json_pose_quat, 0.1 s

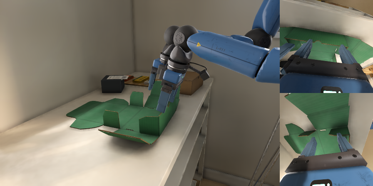R 520 1 92, 25 1 -97, -97 -1 -25, 69. L 447 128 91, 27 0 -96, -1 100 0, 90. Base. Camera 250 724 342, 42 -85 -32, -90 -44 -3
{"right": {"position": [0.520, 0.001, 0.092], "rotation": [0.094, -0.704, 0.698, -0.087], "gripper": 0.069}, "left": {"position": [0.447, 0.128, 0.091], "rotation": [0.134, -0.004, 0.991, 0.002], "gripper": 0.090}, "base": [0.000, 0.000, 0.000]}

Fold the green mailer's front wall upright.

{"right": {"position": [0.520, 0.000, 0.087], "rotation": [0.097, -0.703, 0.699, -0.091], "gripper": 0.070}, "left": {"position": [0.443, 0.129, 0.076], "rotation": [0.137, -0.004, 0.991, 0.000]}}
